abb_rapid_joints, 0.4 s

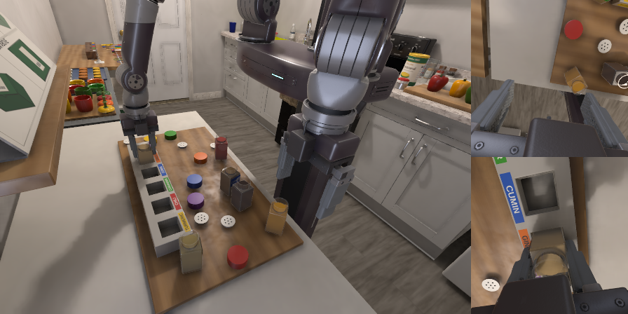R joints -9 55 32 75 0 18 -81, 466 -125 85, 1 0 -100, 100 -1 1, 43. L joints 34 15 33 125 -1 6 -33, 266 330 235, 0 0 -100, 0 -100 0, 94. Torso joints 867. Base. Camera 525 525 495, -43 -71 -57, -88 47 7
T_ROB_R: MoveAbsJ [-8.8,55.1,31.9,74.9,0.3,17.6,-81.1], vmax, fine, tool0;
T_ROB_R: g_MoveTo 43.4;
T_ROB_L: MoveAbsJ [34.3,15.1,33.2,125.3,-1.3,6.3,-33.1], vmax, fine, tool0;
T_ROB_L: g_MoveTo 94.0;
Set_torso [867.2];
Set_base [0.0,0.0,0.0];

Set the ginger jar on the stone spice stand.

T_ROB_R: MoveAbsJ [-8.8,55.2,31.9,74.8,0.2,17.6,-81.0], vmax, fine, tool0;
T_ROB_R: g_MoveTo 56.4;
T_ROB_L: MoveAbsJ [34.2,15.1,33.2,125.3,-1.3,6.4,-33.1], vmax, fine, tool0;
Set_base [-0.2,0.0,0.0];
